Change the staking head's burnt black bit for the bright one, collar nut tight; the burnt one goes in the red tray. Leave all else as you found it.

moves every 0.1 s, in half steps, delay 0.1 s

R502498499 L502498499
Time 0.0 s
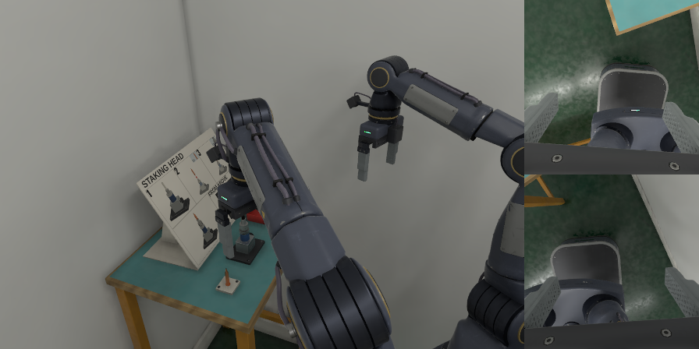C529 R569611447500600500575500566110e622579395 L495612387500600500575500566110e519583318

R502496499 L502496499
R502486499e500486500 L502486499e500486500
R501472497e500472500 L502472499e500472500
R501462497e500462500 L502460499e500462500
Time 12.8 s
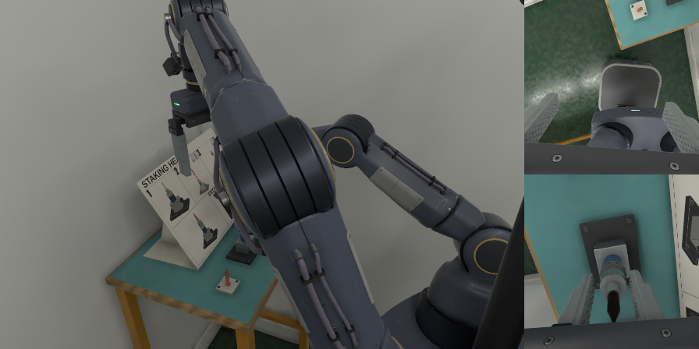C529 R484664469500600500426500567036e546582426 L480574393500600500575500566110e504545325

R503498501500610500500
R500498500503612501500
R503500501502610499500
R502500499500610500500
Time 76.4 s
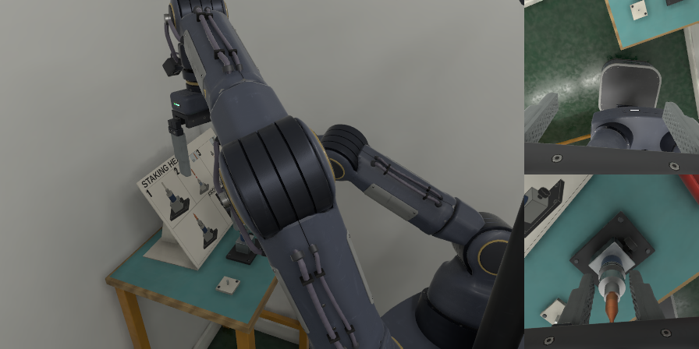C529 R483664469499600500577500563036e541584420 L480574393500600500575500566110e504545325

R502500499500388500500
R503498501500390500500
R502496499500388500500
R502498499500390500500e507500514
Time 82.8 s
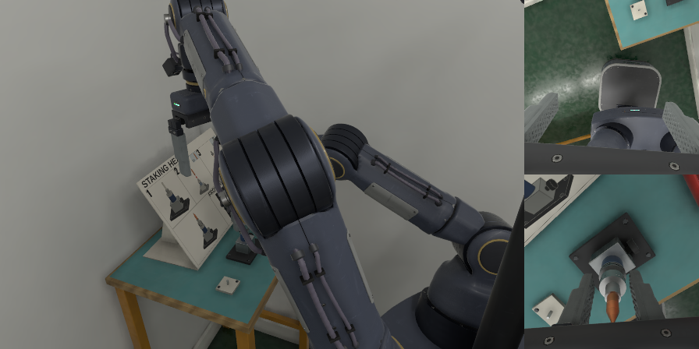C529 R483664469500600500570500571036e541584419 L480574393500600500575500566110e504545325

R503498501500390500500
R502498499500388500500
R502498499500388500500e503502515
R503498501500390500500
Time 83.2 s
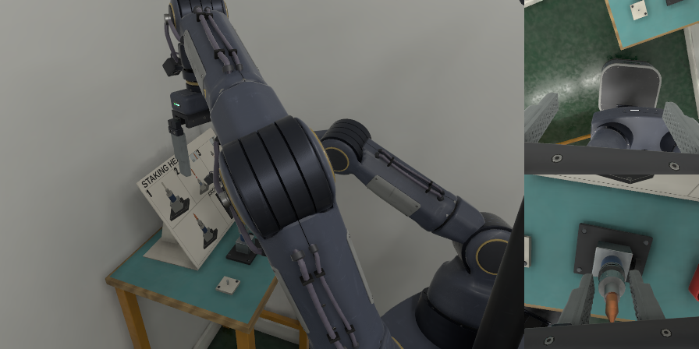C529 R483664469499600500495500600036e543583423 L480574393500600500575500566110e504545325

R503500498500388500500
R502500499500388500500
R502498499500388500500
R502496499500390500500
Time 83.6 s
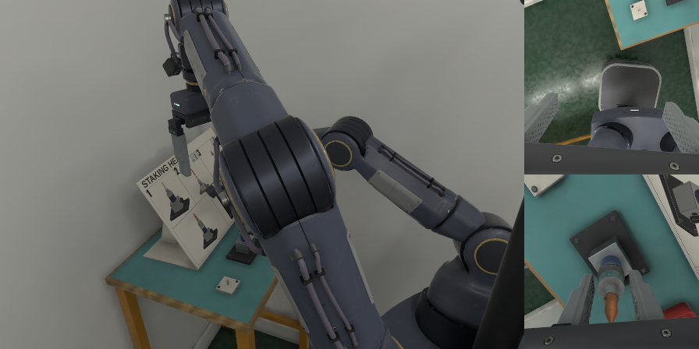C529 R483665469500600500422500563036e546582427 L480574393500600500575500566110e504545325

R503498501500392500500
R502500499500390500500
R503500501500392500484
R503498498500402500500e505502511
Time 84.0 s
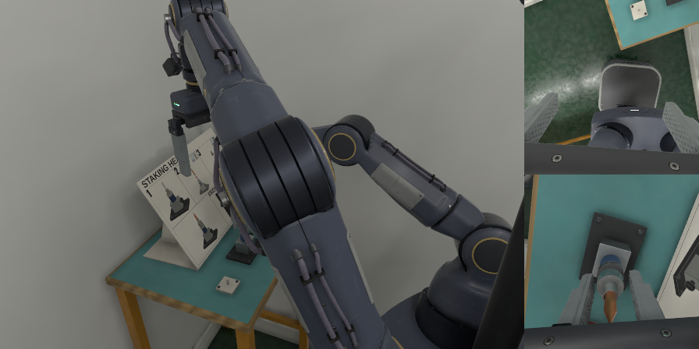C529 R483665469500600500401500486036e548583431 L480574393500600500575500566110e504545325

R502498499500420500500
R502498499501450502500
R502498499501486502500
R502498499500528500500
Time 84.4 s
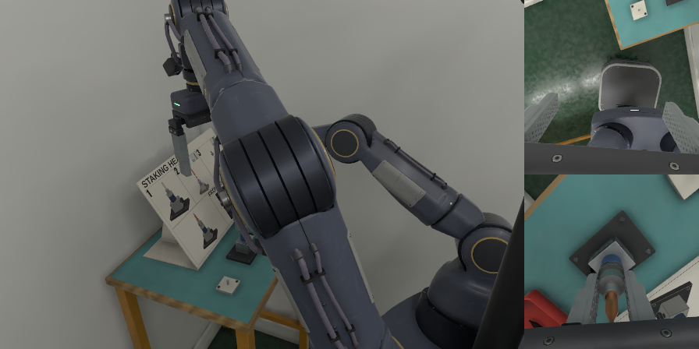C529 R484665469500600500413500451025e549582432 L480574393500600500575500566110e504545325

R502498499500564500494
R502498499500588500500
R502498499500604500500
R502498499500610500500
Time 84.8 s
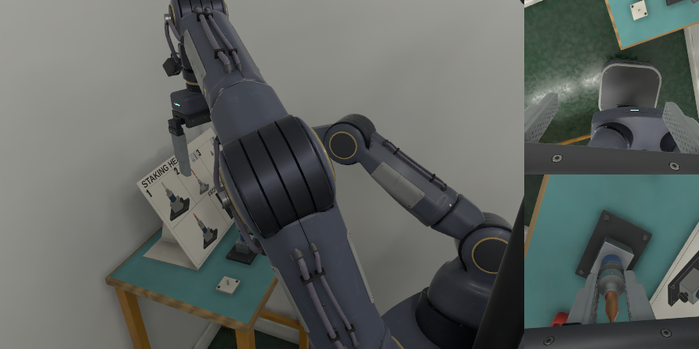C529 R484665469500600500400500508025e548582430 L480574393500600500575500566110e504545325

R500498500501614502500e484504477
R499498498501612502500
R499498498500612500500
R499498498500612500500
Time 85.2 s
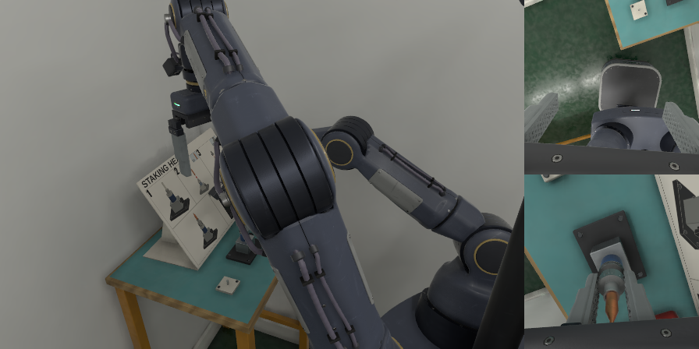C529 R484665469500600500440500580025e545583426 L480574393500600500575500566110e504545325

R500498500500612500500
R500498500501612502500
R500498500501612502500
R500498500500610500500e482510478
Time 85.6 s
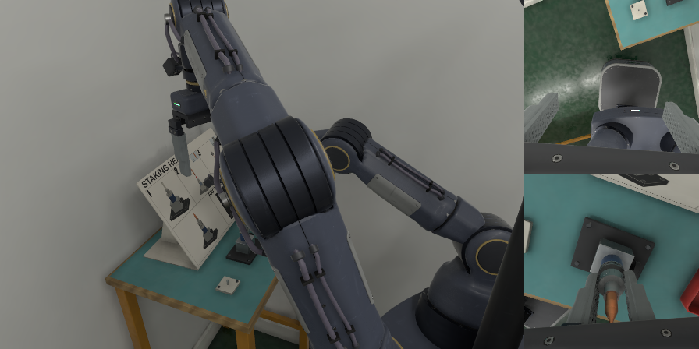C529 R484665469500600500519500598025e543583423 L480574393500600500575500566110e504545325

R500498500502612499500
R500498500502612499500
R500498500501610502500
R500498500501614502500
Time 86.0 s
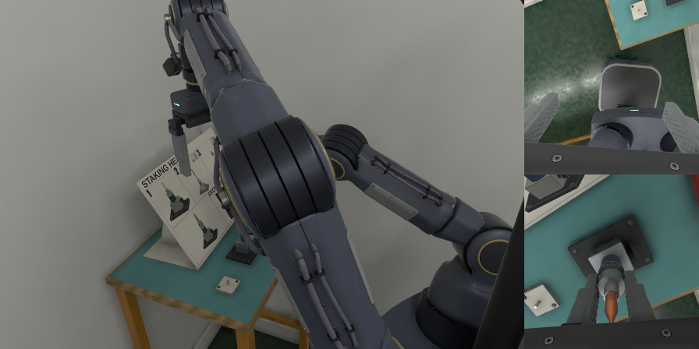C529 R484665469500600500585500552025e540585418 L480574393500600500575500566110e504545325

R500498500500614500500
R500498500500612500500
R500498500502612499500
R501498502502612499500e486516483
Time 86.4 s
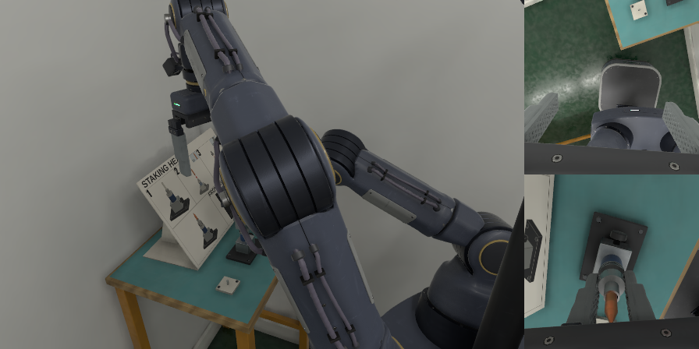C529 R484665469500600500596500471025e538586416 L480574393500600500575500566110e504545325

R501498502501610502500
R501498502501614502500
R501498502500612500500
R501498502502612499500
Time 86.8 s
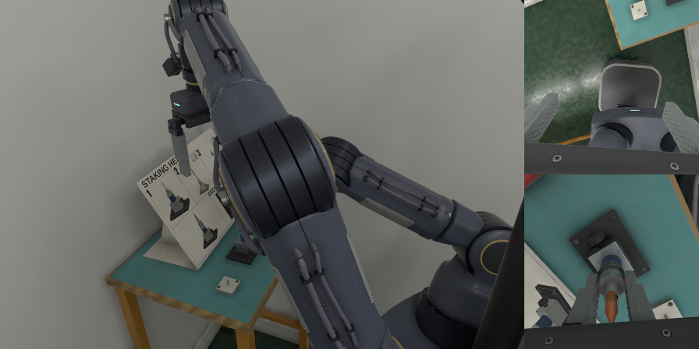C529 R484665469500600499542500409025e536589413 L480574393500600500575500566110e504544325

R500498500502608499500e488520486
R500498500501596502500
R502498499501580502500
R502498499501548502500
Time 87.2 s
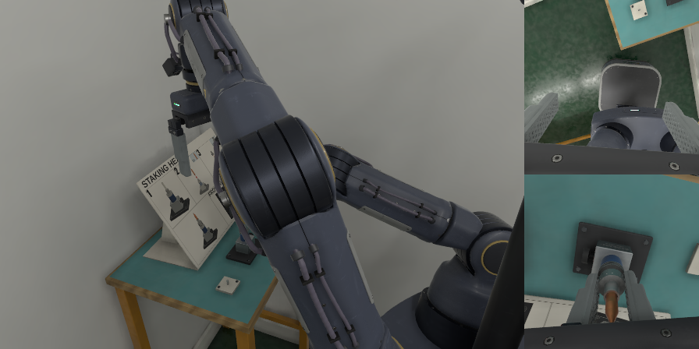C529 R484665469500600500472500404025e534591410 L480574393500600500575500566110e504545325

hold
hold
hold
R502498499500498500511
R502498499500490500500
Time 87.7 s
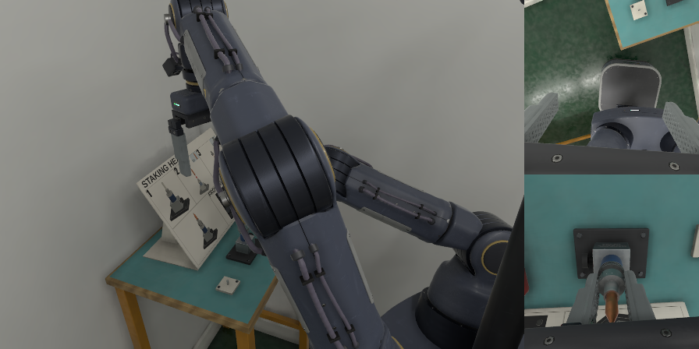C529 R484665469500600500466500406025e534591410 L480574393500600500575500566110e504545325

R502498499500464500500
R502498499500436500500
R503498501500412500500
R503500501500396500500
